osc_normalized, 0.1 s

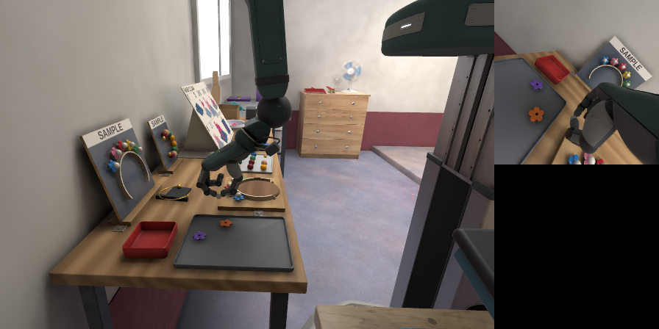R 498 115 43, 6 2 -100, 97 22 6, 1, tips 17 34 106, 18 56 108, 6 43 69. Base. Camera 340 659 327, 15 -93 -34, -99 -17 1

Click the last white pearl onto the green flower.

[-0.015, -0.139, 0.000, -0.002, 0.000, -0.075, 1.00, 0.000, 0.000, 0.000, 0.000, 0.000, 0.000, 0.000, 0.000, 0.000, 0.000, 0.000, 0.000]
